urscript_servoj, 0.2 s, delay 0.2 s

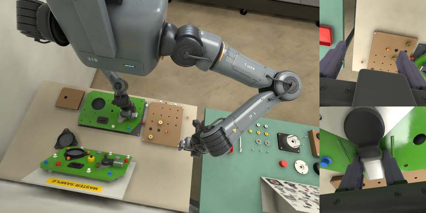R joints -37 4 -46 98 30 -58 -78, 71 15 61, 0 18 -98, -100 -1 -1, 37. L joints 23 80 -41 132 -82 -19 136, 280 369 320, 0 0 -100, 0 -100 0, 94. Torso joints 729. Base. Camera 451 206 1135, -40 -2 -92, -17 98 5
servoj([-0.6491, 0.0762, -0.8063, 1.7182, 0.5246, -1.0037, -1.3533]) # right
rq_move(155) # right
servoj([0.3941, 1.4044, -0.7229, 2.3071, -1.4324, -0.3306, 2.3734]) # left
rq_move(0) # left
set_torso([0.729])
set_base([0.000, 0.000, 0.0000])

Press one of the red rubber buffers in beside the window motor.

servoj([-0.6501, 0.0774, -0.8070, 1.7184, 0.5230, -0.9974, -1.3521]) # right
rq_move(128) # right
